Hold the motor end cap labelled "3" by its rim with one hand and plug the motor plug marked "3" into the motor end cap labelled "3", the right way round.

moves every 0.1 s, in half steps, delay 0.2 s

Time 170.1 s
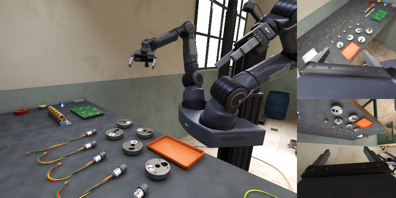C514 R493515464489548413599505490110e565457546 L559506380423563491506522597110e660497433

hold
Le494492513
Le482478531
Le472470544
Le467468544
R500500500500500500485 L500500500500500500460e466470541
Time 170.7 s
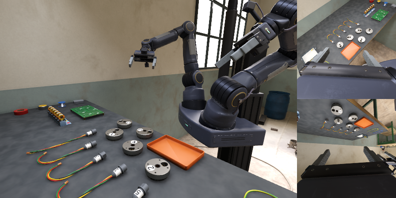C514 R493515464489548413599505490110e565457546 L559506380423563491506522597110e658495436

R501502494501498503500 L489502499498504499460e477474515
R503510484503494508500 L472508498495508497460
R504520469507486517500 L445518493487520496460
R504530455512478526500 L423530494478534494500
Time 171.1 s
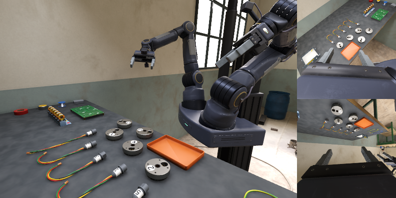C514 R493515463489548413599506490095e565457546 L559507380423564491507522597081e652488443

R506536447513472533500 L405538494470550492500
R508538448515466538500 L397540496464560491500e462454359
R507536450514464540500 L396542498461568494500e442456354
R506536452513464542500 L398542499458572495500e422458364
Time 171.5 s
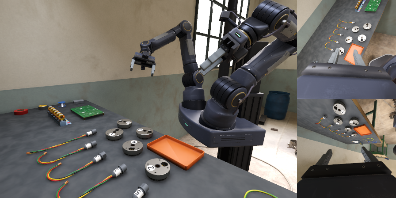C514 R494522453493554416596527510095e558457541 L540514379426567502537538585041e649480426

R507536454511462541500 L401542498458574499500
R505534458512462539500 L405542498459574502500
R507532459510460538500 L411542499461576503500
R506532461510460538500 L416540499462576506500
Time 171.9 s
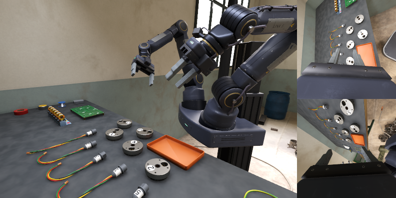C514 R495530442499561421576552539095e550458534 L518523378434572520573556539041e633471396

R506532465509462536500 L426538497465572507500
R506526470507466532500 L439532497470566507500
R507524472505466531500 L445528498471564510500e337458565
R507526472506464534500 L444528497470568512500e331476569
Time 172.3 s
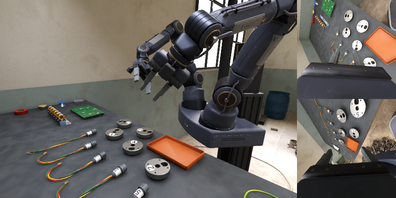C514 R496537434504567426545565561095e542460527 L501532377446577533577562481041e605462386

R507528472506460534500 L443534494471572513500e346506536
R506528470506458534500 L445536495472578515500
R506528470505456536500 L447536494473582518500
R505528471505456536500 L453534495478580518500
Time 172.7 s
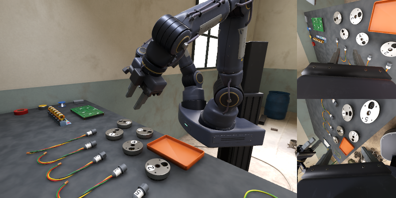C514 R497543427507571430509569572095e537462522 L488539376459581541548558434041e570458398

R506528474505456536500 L457534492478582518500
R505528476503456535500 L460534491479582521500
R504526478501454534500 L464532491481582520500
R505526480502452532500 L467530490485584522500e434554481
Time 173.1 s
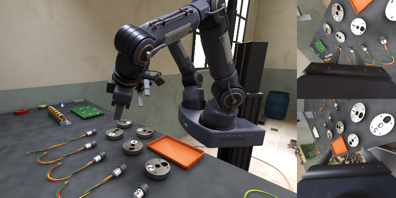C514 R498550421510576436467563570095e531466515 L478547374476585547492547412041e549466395

R504526482502452532500 L469530490487584522500
R504526482501454534500 L474530489489582522500
R505524485501452534500 L478528489490584520500
R505524485500452531500 L482528487492586521500
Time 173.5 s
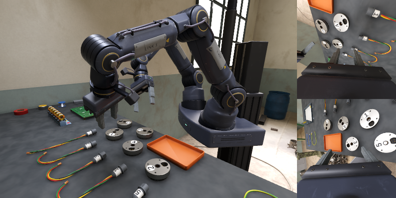C514 R498556416513580441430549552095e526470510 L470554372492587548435532431041e535477391

R503524486500452531500 L484528488494586522500
R501524489498452530500 L487526485497584519500
R504522491498450530500 L490526484500586518500e460568491
R504522493498450530500 L494526486502584519500
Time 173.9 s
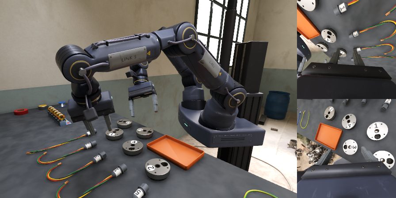C514 R499562412513583446407529522095e522474506 L466560369509590544403518484041e526490386

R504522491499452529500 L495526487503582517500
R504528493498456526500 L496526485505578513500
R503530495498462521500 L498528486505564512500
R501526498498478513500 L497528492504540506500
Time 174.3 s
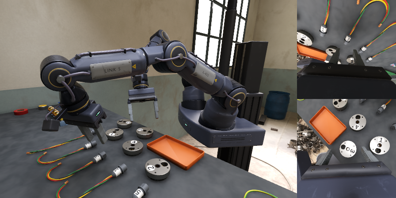C514 R499566410514586450401510490095e518478503 L464566365521591536408506538041e519503384

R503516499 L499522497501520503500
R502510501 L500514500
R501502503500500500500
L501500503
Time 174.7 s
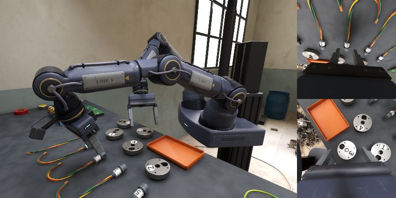C514 R499572409514587452404500472095e515482501 L463572363528591531426501567041e515512383

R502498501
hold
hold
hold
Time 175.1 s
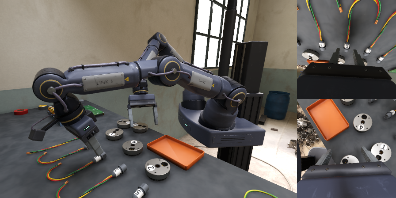C514 R499572409514587452404500472095e515482501 L463573363528591531425501567041e515513383

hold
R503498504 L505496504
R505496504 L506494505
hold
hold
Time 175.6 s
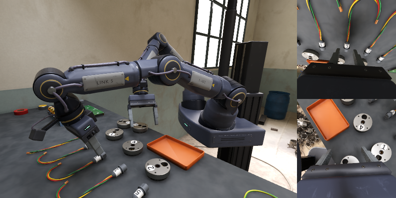C514 R499573409514587452404500472095e515482501 L463573363528591531425500566041e515512383

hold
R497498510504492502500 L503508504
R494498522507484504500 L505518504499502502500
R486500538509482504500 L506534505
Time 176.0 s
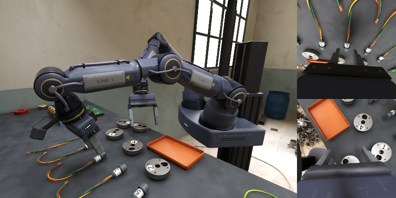C514 R499572409514587452404500471095e515482501 L463572363528591531425500566041e515511384

R480504550509482504500 L505540507
R477514551507486504500 L504532506502500501500
R482526540504490502500 L503516504
R492532525 L504506502
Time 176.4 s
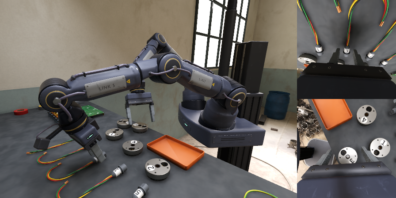C514 R496573418517590460409499459095e514482504 L464580364528591530426500567041e515511384

R499532511502498501500
R503524504
R502514501500500500500
R502504501
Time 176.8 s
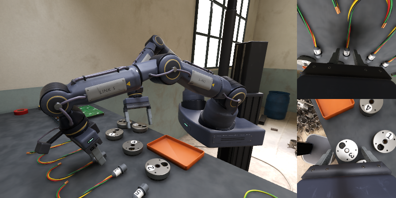C514 R494580422518591462410500456095e511485505 L464582364527591531426499567041e515512384

R502500501
hold
hold
R502498501500500500460 L501498503500500500460
R502498501500500500460 L501498503500500500460
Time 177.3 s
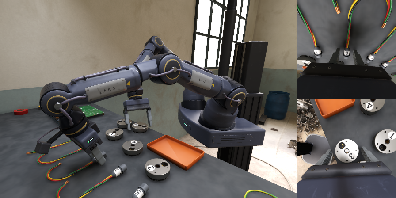C514 R494581422518591462410500456095e510486505 L464581364527591531426499567041e515512384

R502500501500500500460 L504498502500500500460
hold
L502498501500500500461
R501498503500500500460 L501498503
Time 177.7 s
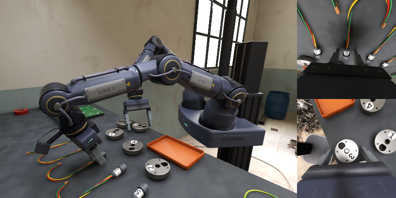C514 R494581421519591462410500456095e510486505 L464582364527591531426499567039e515512384

R503498504500500500460
R503498504500500500490e504498495
R502498501500498500490 L504490502
R503498499500496500490 L504474502
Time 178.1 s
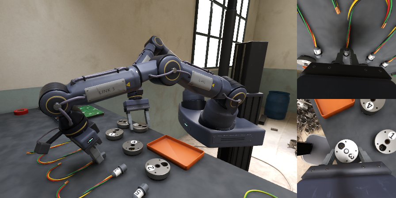C514 R494581421518591462410500456071e510486505 L464581364528591531426499567019e515512384

R504498497500494500500 L509448504
R506498492500488500500 L521418508
R507498490500484500500 L535404510497484501500e534412517
R508498488500482500500 L548410517498454499500e555392516
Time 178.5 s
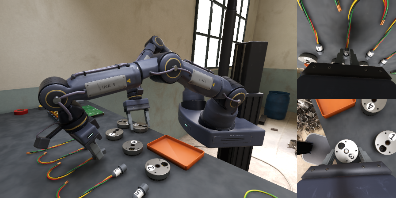C514 R494581421520591463411500453071e511486504 L465576364527591531426499567018e516509384

R508498488500482500500 L551432518500430500500e568394511
R508498488500482500500 L546452516500420500500
R508498488500482500500 L539468515501418498500
R508498488500480500500 L537476516504416495500
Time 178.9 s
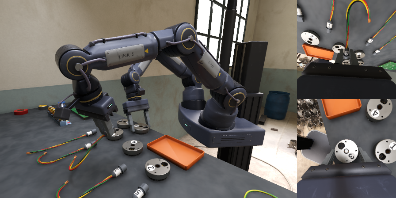C514 R495581418524591466418500442071e509489501 L473559367517591537409499542018e528487387

R508498488500480500500 L534480517512416488500
R508498488500480500500 L531484515519420480500e532474507
R506498487497480501500 L528486516524420474500e521484508
R507498490498478499500 L528488516524420469500
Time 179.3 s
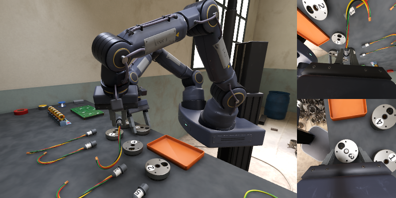C514 R497581416529591470427500431071e508493498 L481553370494589544402504480018e543473389

R507498490500478500500 L529490514524418465500
R508498488500478500500 L529492514523420462500
R507498490500478500500 L530494517523422458500
R506498492500478500500 L529494519520422454500
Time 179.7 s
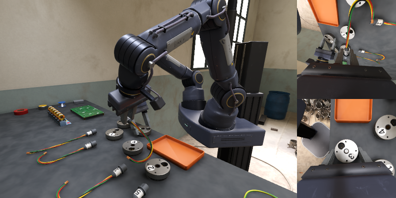C514 R498581413533591474439500420071e507497494 L487551373483583553434530431018e548469391

R506498492500478500500 L529498519520424450500e506488523
R505498494500478500500 L529498519519426447500e499490524
R504498495500478500500 L528500520520430445500e494494522
R504498495500476500500 L530500521520430441500e488498521
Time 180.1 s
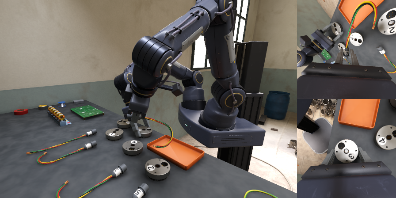C514 R499581410537591481454500411071e506501489 L493551376479581555496555417018e552465394

R506498496500476500500 L530504526528436443500
R504498497500478500500 L533506532542444451500
R503498499500480500500 L535510537549450459500
R503498499500480500500 L533512541552452463500
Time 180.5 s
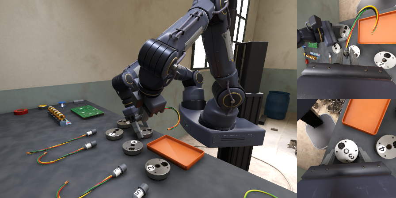C514 R500581409540591487470500405071e507504485 L499551380485579559558556440018e551464398

R504498500500484500500 L528514543552450463500
R504498502500490500500 L525516545552450463500
R501498503500494500500 L518520549553450464500e469526482
R501498503 L513524551554450462500e463532484
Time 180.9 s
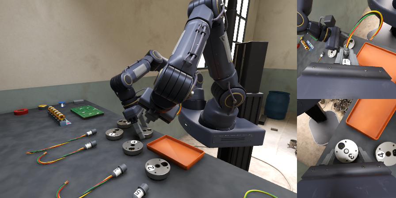C514 R500581408542591493484500401071e507507481 L505554388479558579588547489018e546468394

L504528555548454466500e464532487
L495536564544458470500
L489538564531470477500
L484536559515484487500
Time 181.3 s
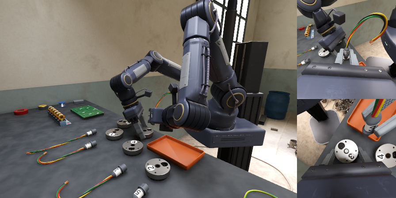C514 R500581408542591494486500401071e508508481 L508560399461534586592517536018e540474391

L485526544504496495500
L490514529
L497506512
L499502506
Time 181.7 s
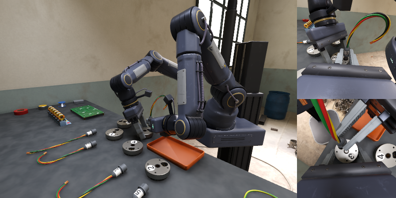C514 R500581408542591494486500401071e508508481 L504567411452526584587500550019e533479391

hold
hold
hold
L502500501499502502500
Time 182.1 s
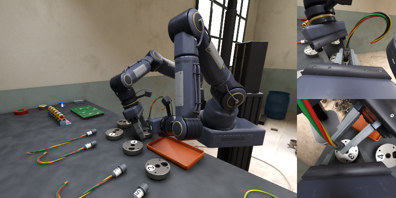C514 R500581408542591494486500401071e508508481 L504568412452526584587500550022e532480391

L502502501497506501500
L502504501498510499500
L502506501498510499500
L501508503
L501510503
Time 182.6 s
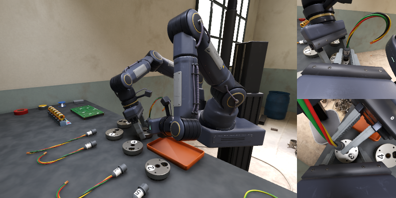C514 R500581408542591494486500401071e508508481 L504569412456527586589501546023e531481391

L502510501
L502508501
L502508501e489510504
L501510503
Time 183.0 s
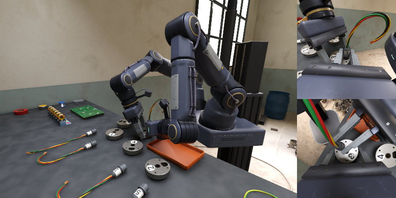C514 R500581408542591494486500401071e508508481 L503571412458527587590501544023e530483391

L500512504
hold
hold
hold
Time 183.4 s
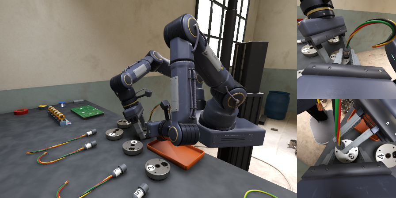C514 R500581408542591494486500401071e508508481 L504572412457525587590501544023e528484391

hold
L501502503496500498500
L501492503498498499500
L502486501499498502500
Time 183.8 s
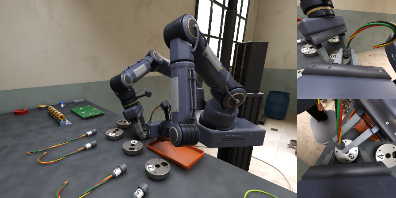C514 R500581408542591494486500401071e508508481 L504572412457525587590501544023e528485390

L504482502
L504486502
L501490503
hold
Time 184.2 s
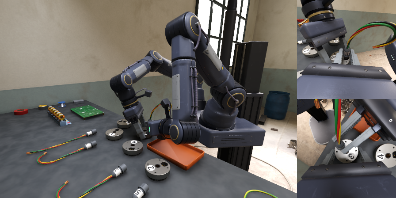C514 R500581408542591494486500401071e508508481 L504570412456525586589502545023e530482391

L502496501
hold
hold
hold
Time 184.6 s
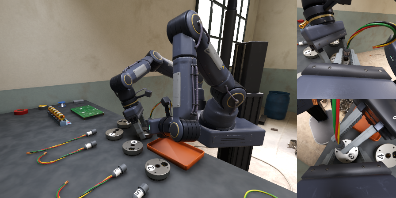C514 R500581408542591494486500401071e508508481 L504569412456525586589502545023e531481391

hold
hold
L501500503
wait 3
L501500503495502496500
L499502502490504493500
L499502502488504492500
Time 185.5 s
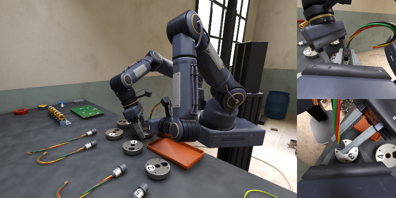C514 R500581408542591494486500401071e508508481 L504569412456525586589502545023e531481391

L501502503488504492500
L500502504487504491500
L500504504488504492500
L501506503494502495500
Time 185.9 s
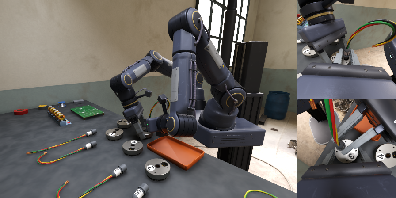C514 R500581408542591494486500401071e508508481 L503569412460534585591500542023e532478394

L504508502
L504508502
L501508503
L501508503498500499500
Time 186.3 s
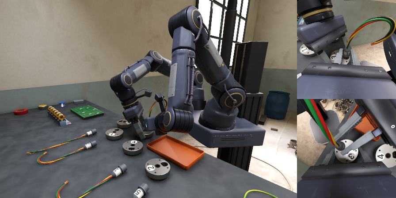C514 R500581408542591494486500401071e508508481 L503571412464540584591498541023e533477397

L501508503
L501510503
hold
L499506502
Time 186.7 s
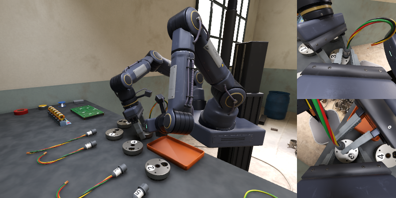C514 R500581408542591494486500401071e508508481 L504572412464540584591498540023e532478396

hold
hold
hold
L501504503
